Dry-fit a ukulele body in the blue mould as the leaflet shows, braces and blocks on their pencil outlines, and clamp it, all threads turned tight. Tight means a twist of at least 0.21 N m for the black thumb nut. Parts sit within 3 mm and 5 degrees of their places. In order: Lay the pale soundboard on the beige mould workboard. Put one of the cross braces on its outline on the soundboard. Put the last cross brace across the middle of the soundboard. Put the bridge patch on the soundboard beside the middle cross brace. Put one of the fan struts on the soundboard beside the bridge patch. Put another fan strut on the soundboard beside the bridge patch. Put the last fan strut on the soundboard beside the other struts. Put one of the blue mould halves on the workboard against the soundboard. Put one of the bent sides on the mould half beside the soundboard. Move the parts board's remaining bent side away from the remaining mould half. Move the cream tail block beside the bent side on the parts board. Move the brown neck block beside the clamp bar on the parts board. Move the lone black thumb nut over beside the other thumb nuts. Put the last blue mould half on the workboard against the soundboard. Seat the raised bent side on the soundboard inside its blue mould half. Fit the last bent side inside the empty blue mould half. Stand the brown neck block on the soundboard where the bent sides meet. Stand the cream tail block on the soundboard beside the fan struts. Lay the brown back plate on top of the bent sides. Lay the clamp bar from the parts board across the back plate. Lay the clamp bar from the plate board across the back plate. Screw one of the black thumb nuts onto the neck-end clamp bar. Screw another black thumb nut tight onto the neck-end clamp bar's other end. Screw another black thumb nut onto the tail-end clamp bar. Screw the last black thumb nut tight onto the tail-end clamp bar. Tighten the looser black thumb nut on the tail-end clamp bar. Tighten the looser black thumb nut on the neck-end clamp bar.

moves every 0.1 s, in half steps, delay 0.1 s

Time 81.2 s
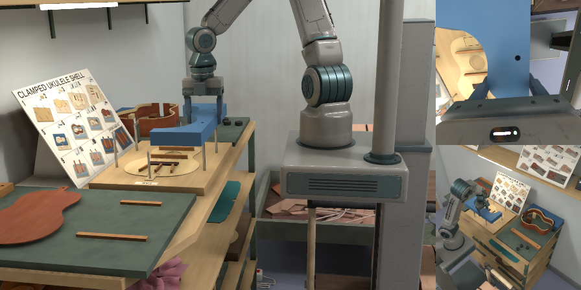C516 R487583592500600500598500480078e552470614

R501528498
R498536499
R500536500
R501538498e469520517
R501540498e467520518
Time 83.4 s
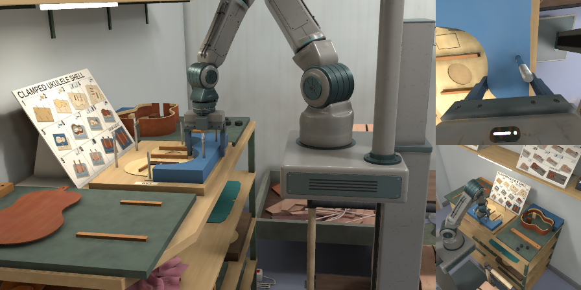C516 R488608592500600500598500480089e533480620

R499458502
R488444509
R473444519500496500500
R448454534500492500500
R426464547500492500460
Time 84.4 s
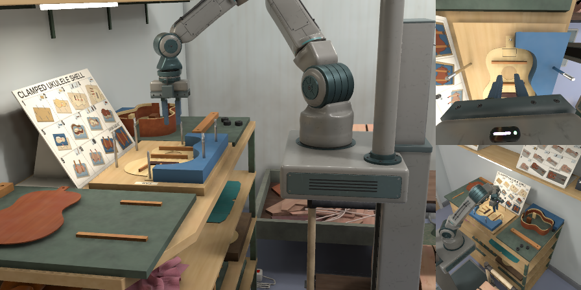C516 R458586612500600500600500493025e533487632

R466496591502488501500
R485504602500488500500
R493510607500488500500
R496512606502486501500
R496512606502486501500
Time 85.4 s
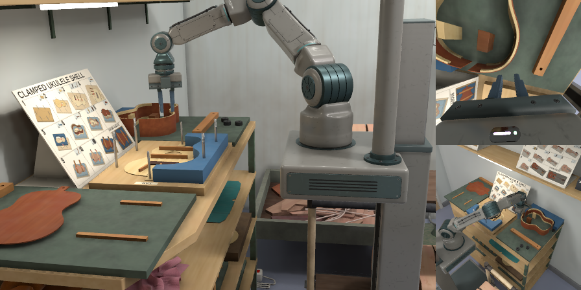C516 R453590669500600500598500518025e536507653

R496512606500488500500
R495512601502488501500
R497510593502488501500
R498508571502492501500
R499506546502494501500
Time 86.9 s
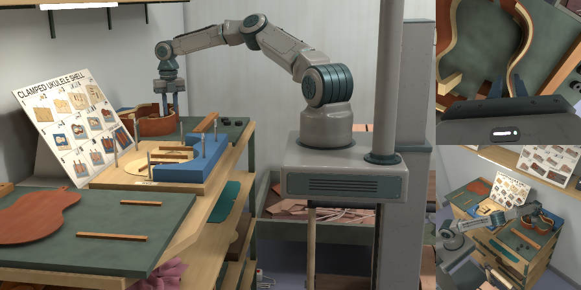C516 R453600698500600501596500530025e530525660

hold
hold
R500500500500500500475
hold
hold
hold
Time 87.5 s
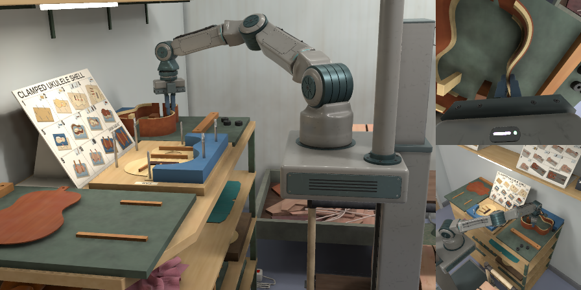C516 R453600698500600501596500530007e531525660

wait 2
R502482497
R503462488
R509450464
R516450440
R522450422e539436485
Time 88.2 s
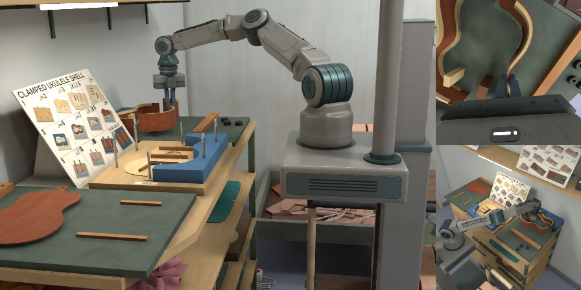C516 R454592692500600501596500530007e535516658

R522450414498500499500e538440483
R522450414
R522450414
R523450412
R523452412
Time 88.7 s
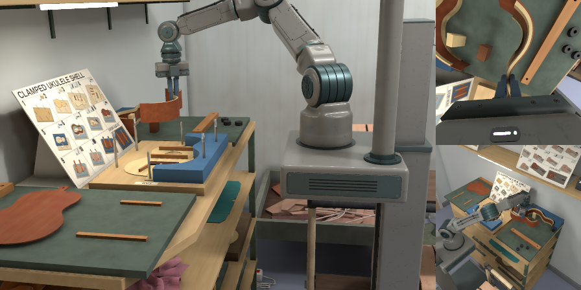C516 R460579669500600501596500530007e544498650

R522452411
R522452411e525452461
R523460409e524456463
R524470407e521458459
R524486403e517462459
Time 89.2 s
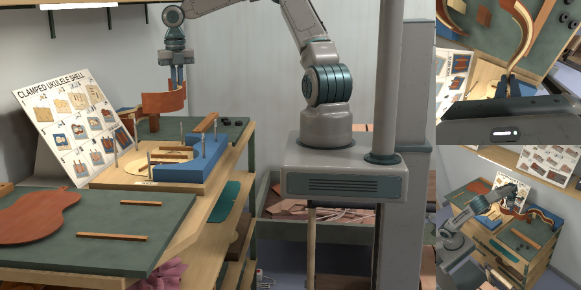C516 R466567644500600501596500529007e551485639

R525498401e513468461
R527506402
R527510402
R525512401
R524512403
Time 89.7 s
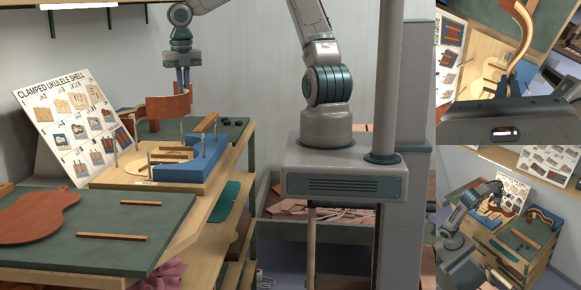C516 R473568617500600501596500529007e553476627

R526512404
R526514404
R522522414
R518534429
R511552458
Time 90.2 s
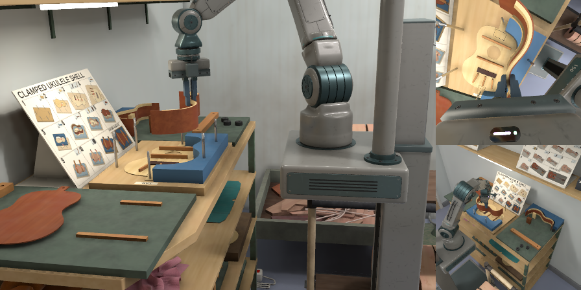C516 R479573592500600501596500529007e550472617

R504566481
R500558496
R500540500
R500518500
hold
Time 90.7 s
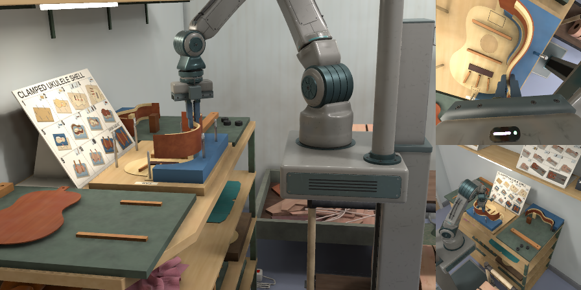C516 R480587588500600500596500529007e542475619

hold
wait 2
R502504501e495506509
R503510499501500498500e492508509
R502512501e491506504
R500508500
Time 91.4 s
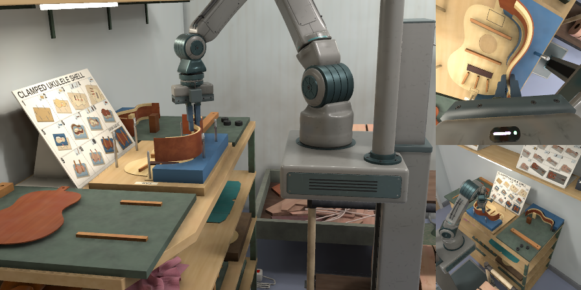C516 R480588588501600501596499529007e541476620

R500504500
hold
hold
R501500498500500500510
hold
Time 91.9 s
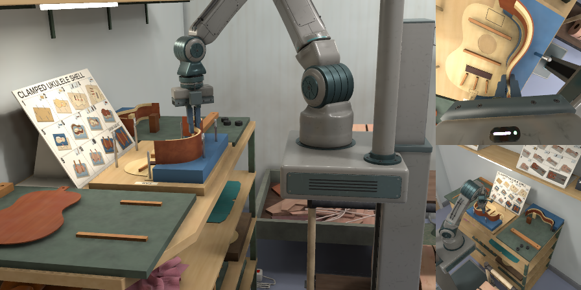C516 R480589588501600501596499529007e540476620

hold
hold
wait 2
R500488500
R500474500
R502462501
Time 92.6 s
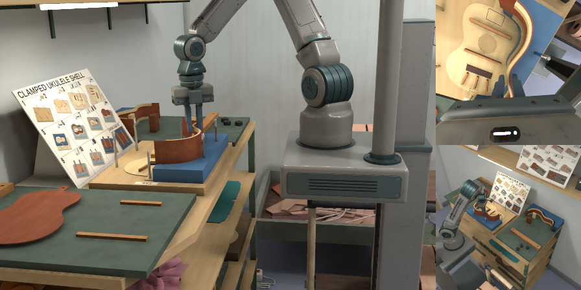C516 R480586588501600501596499530017e542475620

R500456500
R500464500
R500476500
R500488500
hold
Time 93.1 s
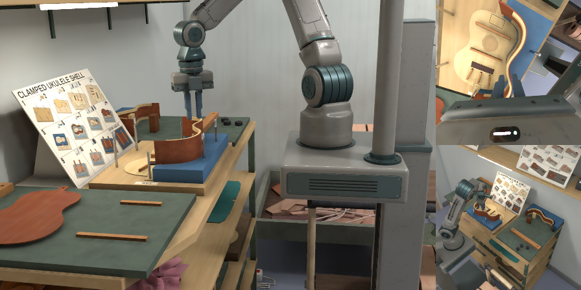C516 R480578588501600501596499530017e548472617

hold
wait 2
B504500500
B516500500
B529500500
B533500501
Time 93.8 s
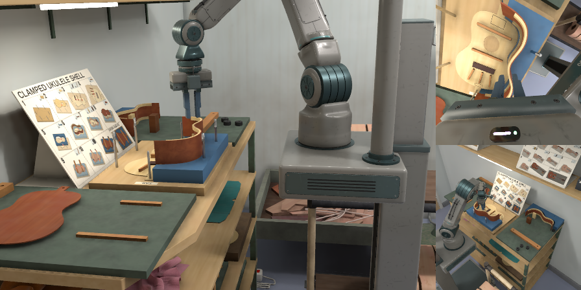C516 R476578589500600501596499529017e541472619

B525500502
R504498500
hold
hold
hold
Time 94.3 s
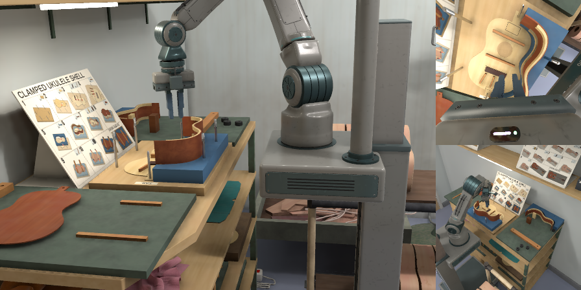C516 R468578590501600501595499530017e535473620

hold
hold
R493502519503502499500 B500500500
R483504541504504500500
R473506563507504500500
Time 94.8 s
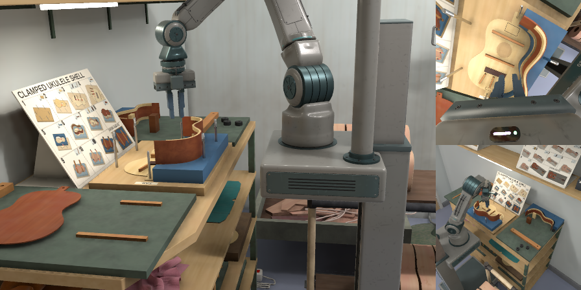C516 R467579593501600502596498529017e534473621

R466508582512506500508
R460510593513508501500
R460510597513508501500
R459510599513508501500
R460510597513508501500e477526531
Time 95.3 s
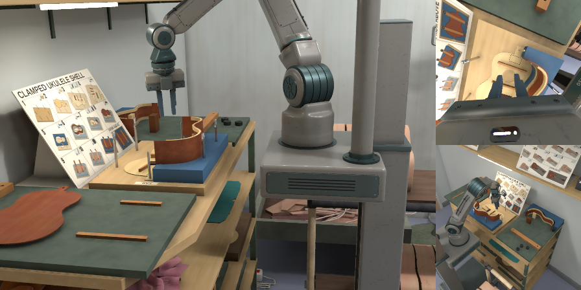C516 R457581617502599512597496522025e529478627

R460510597513506501500
R459510599514506504500
R457510598514508504500
R458508596514508504500
R460510597515508502500
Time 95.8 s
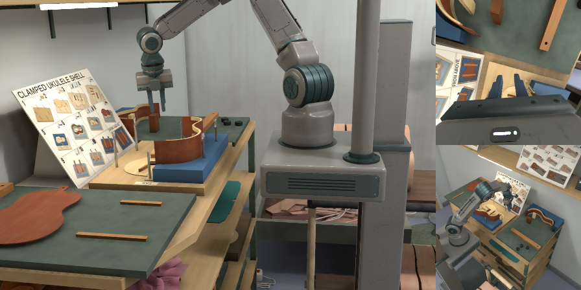C516 R446584644502597523599494514025e522486635

R460510597515508502500e471540527
R458510596512506503500
R459510599512506503500
R459510599514508504500
R458510596514508504500
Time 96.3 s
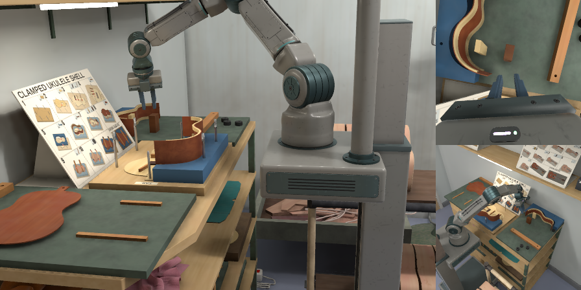C516 R436587671503594535600494507025e513498642

R458510596514506504500
R458510596513506505500
R457510598515506506500e464560518
R458510596516506505500e460568516
R461510591514506504500
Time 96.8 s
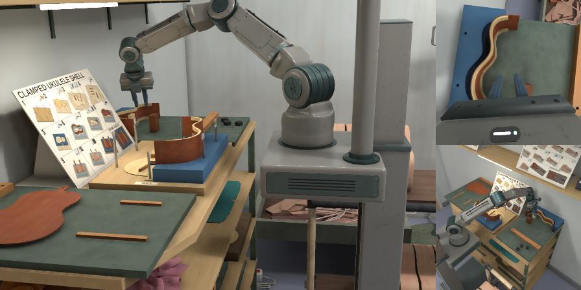C516 R425590698503589546600497500025e502514646

R464508583511506504500
R471506562510504503500
R481504540507502504500
R490500517
R499498506502500501500
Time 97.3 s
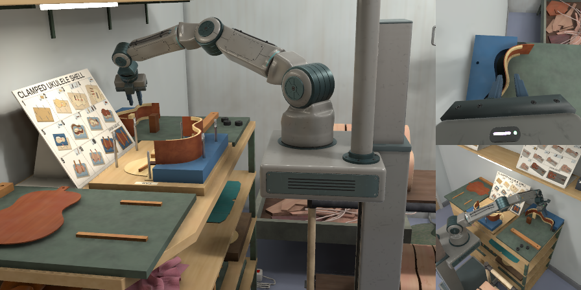C516 R418592715503585553600499495025e495527646

hold
hold
R498500499
hold
R498510499
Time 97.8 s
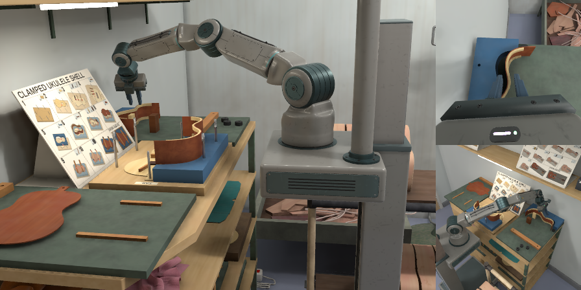C516 R418592715503584553600499496025e494528646

R500526500
R500534500
R500528500
R498518499
hold
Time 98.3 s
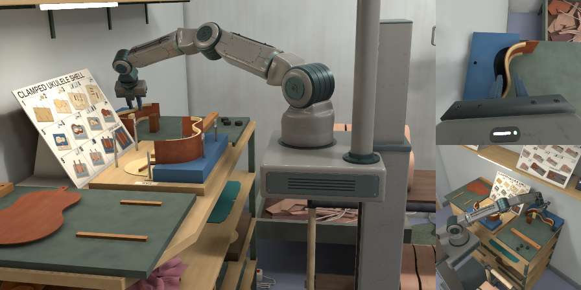C516 R418598715503585553600499496025e494530647

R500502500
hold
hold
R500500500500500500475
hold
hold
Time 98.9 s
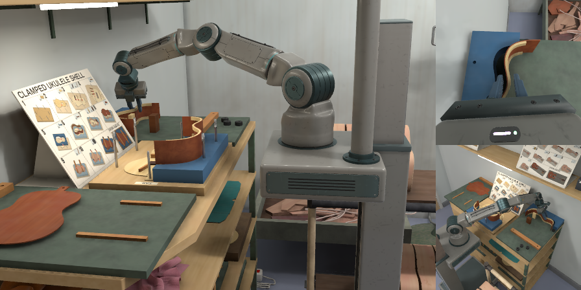C516 R418599715503584553600499496008e494531647

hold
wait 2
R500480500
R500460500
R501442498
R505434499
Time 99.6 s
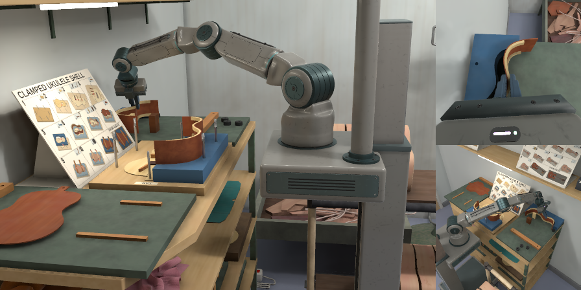C516 R418593715503584553600499496007e494527646

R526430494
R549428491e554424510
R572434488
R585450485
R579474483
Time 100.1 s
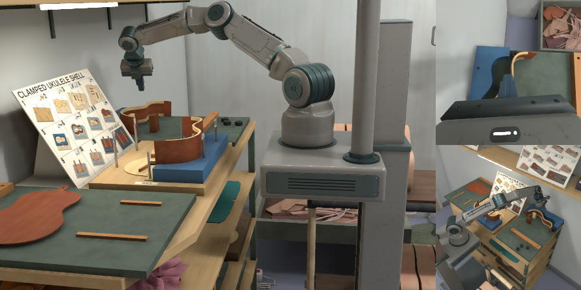C516 R430575713503584554600500496000e510506647

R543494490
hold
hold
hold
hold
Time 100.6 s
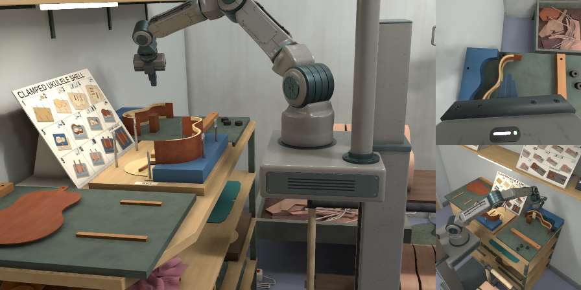C516 R438573711503585553600500496000e514502646

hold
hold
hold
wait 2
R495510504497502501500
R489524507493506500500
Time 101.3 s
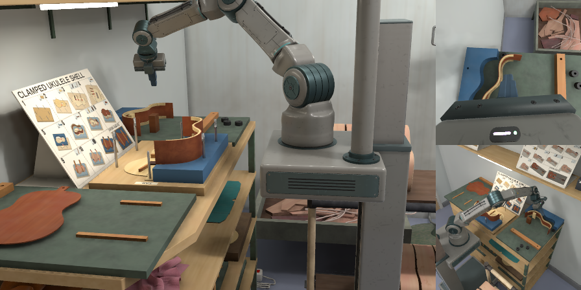C516 R437574711503585553600500495000e514503647

R480544511487510502500
R473556514485512503525
R474562517486514501500
R476560514486512501500
R481546510490508501500
